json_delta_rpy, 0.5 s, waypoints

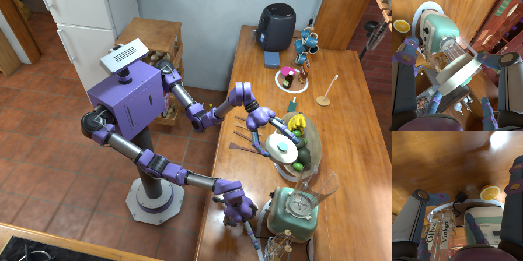R 832 -119 1038, 28 8 -96, 51 83 22, 62, tips 0 -41 179, 145 0 159, 0 41 179, -145 0 159. L 807 121 1367, 80 -16 -58, 20 98 0, 121, tips 0 74 179, 121 0 175, 0 -67 179, -116 0 177. Camera 929 -616 2275, -38 51 -77, 80 60 0

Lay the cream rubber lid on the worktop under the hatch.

{"right": {"position": {"x": 0.0, "y": -0.3, "z": 0.0}, "grip": 0.32, "thumb": {"thumb_x": 0.0, "thumb_y": -0.5, "thumb_z": 0.4}, "index": {"index_x": 1.8, "index_y": 0.0, "index_z": -1.3}, "middle": {"middle_x": 0.0, "middle_y": 0.4, "middle_z": 0.3}, "ring": {"ring_x": -1.8, "ring_y": 0.0, "ring_z": -1.3}}, "left": {"position": {"x": -41.6, "y": 22.8, "z": -112.1}, "rotation": {"roll": 1.7, "pitch": 8.7, "yaw": -0.5}, "grip": 0.53, "thumb": {"thumb_x": 0.0, "thumb_y": -13.3, "thumb_z": -1.0}, "index": {"index_x": -6.2, "index_y": 0.0, "index_z": 1.8}, "middle": {"middle_x": -1.0, "middle_y": 19.3, "middle_z": -3.0}, "ring": {"ring_x": 0.4, "ring_y": 0.0, "ring_z": 0.2}}}
